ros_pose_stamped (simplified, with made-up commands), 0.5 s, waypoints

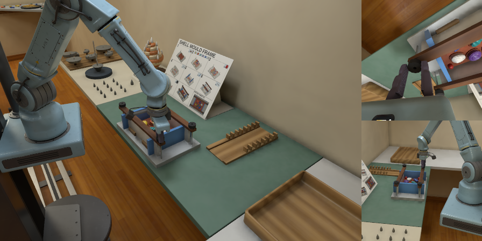R 448 -249 124, 0 0 -100, 2 100 0, 28. Base. Camera 265 -961 657, 29 78 -55, 94 -35 0
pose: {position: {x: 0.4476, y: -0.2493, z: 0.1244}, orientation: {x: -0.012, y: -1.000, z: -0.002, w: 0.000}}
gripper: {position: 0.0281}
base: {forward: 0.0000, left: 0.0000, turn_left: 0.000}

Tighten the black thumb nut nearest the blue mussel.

pose: {position: {x: 0.4569, y: -0.2528, z: 0.1224}, orientation: {x: -0.389, y: -0.921, z: -0.003, w: 0.004}}
gripper: {position: 0.0000}
base: {forward: 0.0000, left: 0.0002, turn_left: 0.001}
